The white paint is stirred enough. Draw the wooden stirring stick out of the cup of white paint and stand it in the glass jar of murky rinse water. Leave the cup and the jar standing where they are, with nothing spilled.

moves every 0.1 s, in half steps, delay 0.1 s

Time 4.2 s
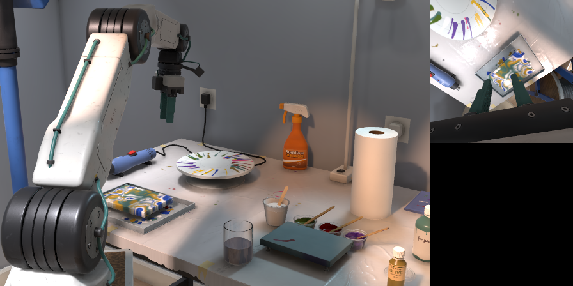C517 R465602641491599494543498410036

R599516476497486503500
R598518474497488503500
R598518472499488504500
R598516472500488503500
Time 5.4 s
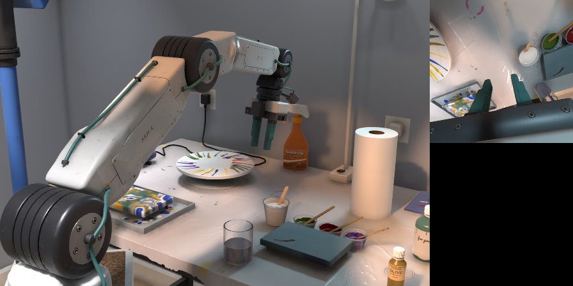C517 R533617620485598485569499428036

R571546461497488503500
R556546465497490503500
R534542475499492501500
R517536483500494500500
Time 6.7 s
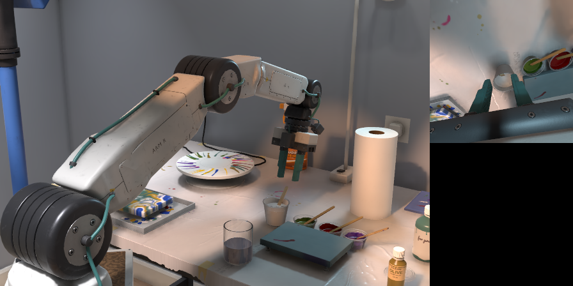C517 R548636610484597481576500436036

R494534494
R496524496
R497512497
hold
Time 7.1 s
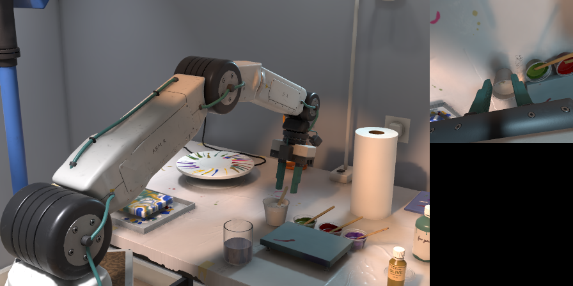C517 R547643609484597481576500436036

hold
R500500500
R500500500500500500464
hold
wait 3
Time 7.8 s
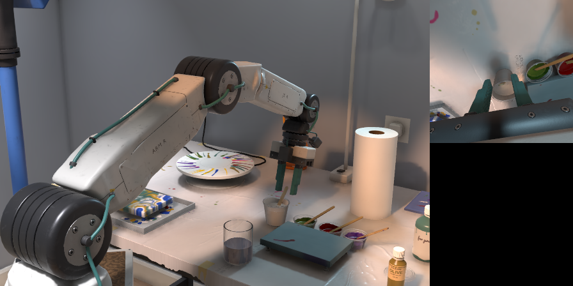C517 R547644608484597481576500436029

hold
hold
hold
R499494499504500496500
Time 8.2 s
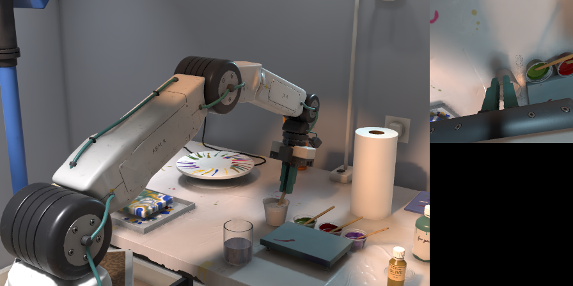C517 R547644608484597481576500436008

R497488497509500492500
R496480493516500487500
R494474491520500483500
R493466490523500480500
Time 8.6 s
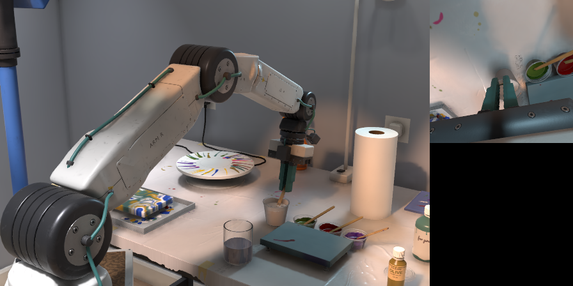C517 R547642608490599488576500436008

R490464487524500479500
R492458489524500482500
R493456493520500483500
R500452497511502489500
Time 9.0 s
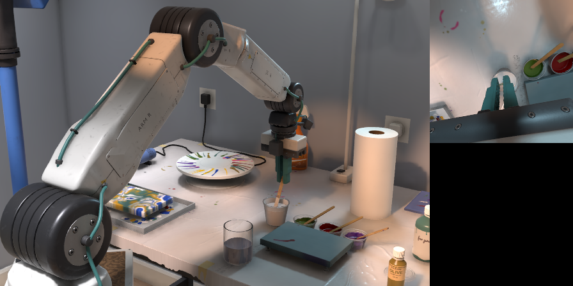C517 R545635605503600504576500436008

R504446504504500496500
R507456507
R506468506500500500500
R503484503
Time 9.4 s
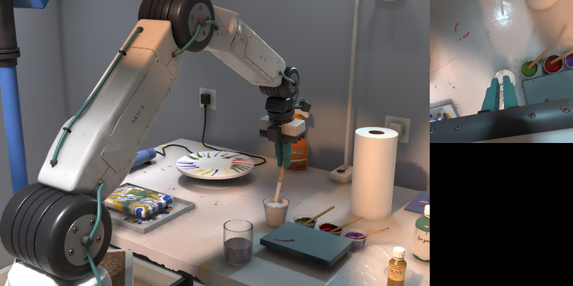C517 R546623606510599511576500436008

R500492500
hold
hold
hold
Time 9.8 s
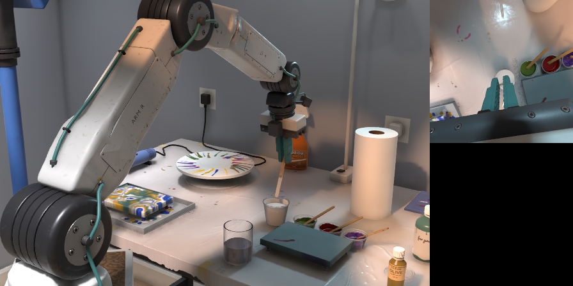C517 R546620606510599511576500435008

hold
hold
hold
hold
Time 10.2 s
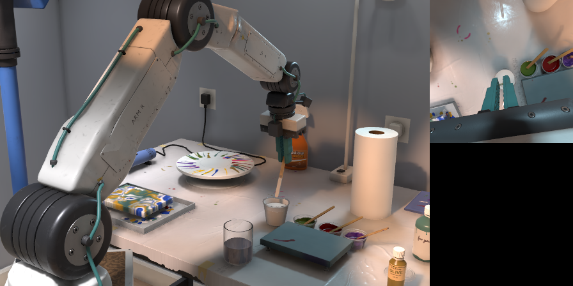C517 R546620606510599511576500435008

hold
hold
R500500500
hold
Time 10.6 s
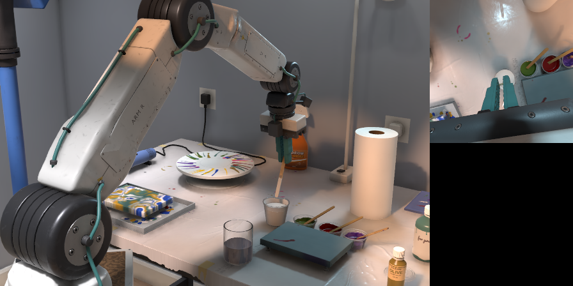C517 R546620606510599511576500435008

R493492493
R482480484
R465466470
R448464453
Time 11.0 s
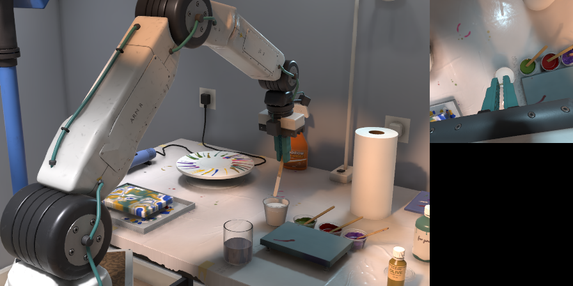C517 R545619605510599511576500435008

R440464438
R439472426
R443478416
R446484410
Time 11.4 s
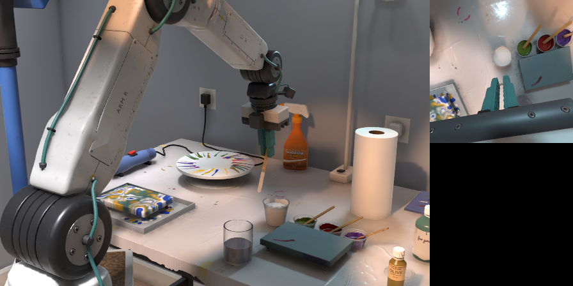C517 R533612594510599512576500435008

R456492406
R464500403
R473512409
R481522421
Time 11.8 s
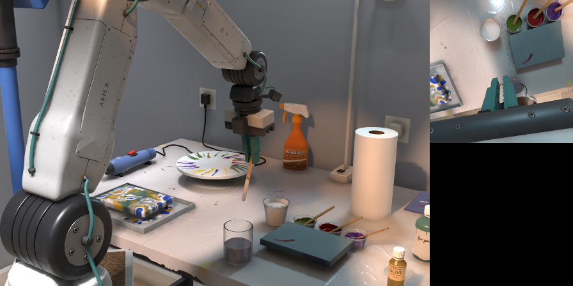C517 R521609570510599512576500435008

R491540439
R495558463
R497572483
R499574493
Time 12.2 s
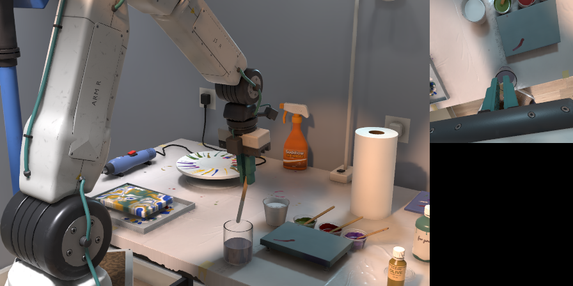C517 R519618557510599511576500435008

R501566499
R500556500
R500544500
R500532500
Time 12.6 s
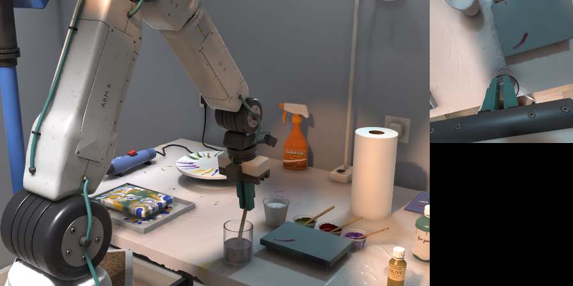C517 R518633556510599511576500435008

R500518500
hold
hold
R500500500
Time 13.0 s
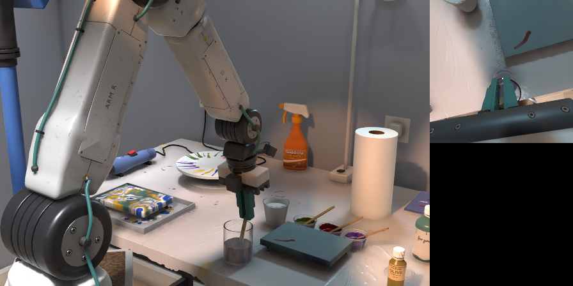C517 R519638556510599511576500435008

R500500500501500501520
hold
hold
hold
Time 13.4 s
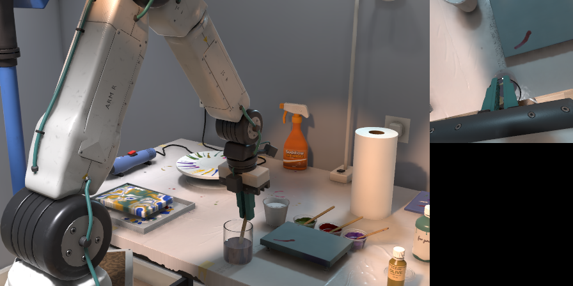C517 R519638556509599512576501435008

hold
hold
R500482500500500500540
R500460500500500500540
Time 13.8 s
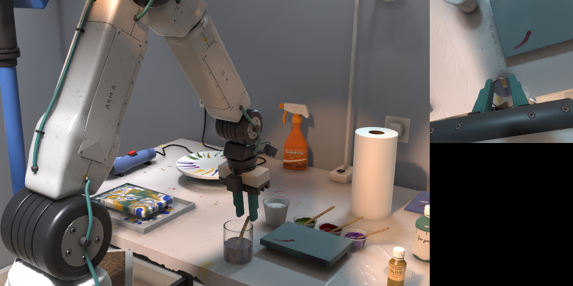C517 R519638556509599512576501435028

R500436500500500500540
R500422500500500500540
R500416500500500500513
R500422500
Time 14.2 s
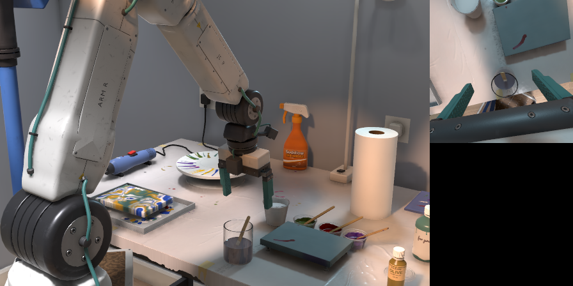C517 R519625556509599512576501435108

R500438500
R500458500
R500480500
hold
